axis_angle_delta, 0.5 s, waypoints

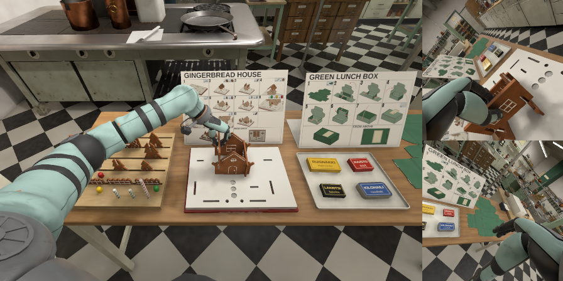R 395 -385 1277, -1 0 -100, 91 -42 -1, 81, tips 13 -10 103, 18 89 104, 3 90 105. L 535 187 987, 1 -1 -100, -40 91 -1, 2, tips 12 -32 104, 17 -46 105, 3 -47 105. Base. Camera 86 30 1485, 65 27 -71, 37 -93 -1

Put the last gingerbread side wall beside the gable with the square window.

right position: 0.0 0.0 0.0; thumb: 0.0 0.0 0.0
left position: 0.0 0.0 -1.3; gripper: 0.0; thumb: 0.1 -1.1 -0.4; index: -0.1 0.8 -0.3; middle: 0.0 0.3 -0.1
base: 0.0 0.0 0.0
